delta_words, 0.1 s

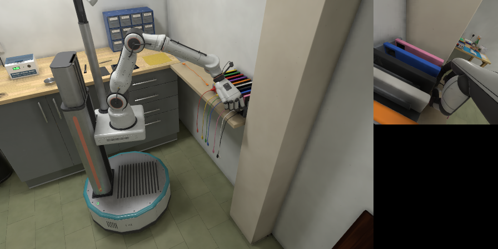R 270 801 1165, 24 96 11, 47 -2 -88, 0, tips 23 51 155, 30 80 158, 9 64 89, -15 61 80, -31 59 72. Base. Camera 1728, -1 61 79, 100 1 0

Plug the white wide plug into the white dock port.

R away 1 tipaway 0 open 1t503517491i499482490m500500500r500500499l501500500 B500500500
